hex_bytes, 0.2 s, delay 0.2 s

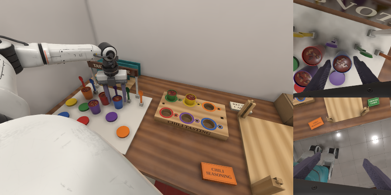R 340 140 -84, 0 100 0, 74 0 -68, 128. L -155 464 492, 0 100 0, 100 0 7, 68. Base. Head 43 42. Camera 527, 0 67 74, 100 0 0

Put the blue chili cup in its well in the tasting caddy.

8008008008008008000008008008008008008009A7800800800800800
